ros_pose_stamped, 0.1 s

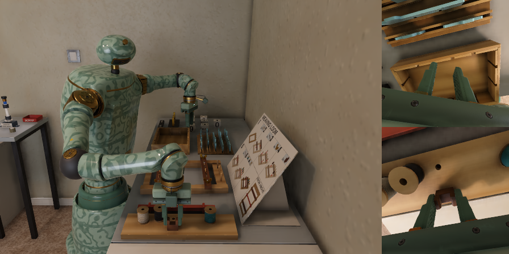R 547 -445 49, 0 0 -100, 96 27 0, 33. L 396 262 127, 0 0 -100, -19 -98 0, 30. Base. Camera 797 -1134 602, -26 91 -32, 96 27 1
right_pose: {position: {x: 0.5470, y: -0.4452, z: 0.0487}, orientation: {x: 0.606, y: 0.795, z: -0.001, w: 0.000}}
right_gripper: {position: 0.0330}
left_pose: {position: {x: 0.3961, y: 0.2619, z: 0.1274}, orientation: {x: -0.996, y: 0.093, z: 0.002, w: 0.000}}
left_gripper: {position: 0.0302}
base: {forward: 0.0000, left: 0.0000, turn_left: 0.000}

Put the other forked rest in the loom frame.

right_pose: {position: {x: 0.5466, y: -0.4449, z: 0.0671}, orientation: {x: 0.606, y: 0.796, z: -0.001, w: 0.001}}
right_gripper: {position: 0.0001}
left_pose: {position: {x: 0.3962, y: 0.2618, z: 0.1274}, orientation: {x: -0.996, y: 0.093, z: 0.002, w: 0.000}}
base: {forward: 0.0000, left: -0.0001, turn_left: 0.000}
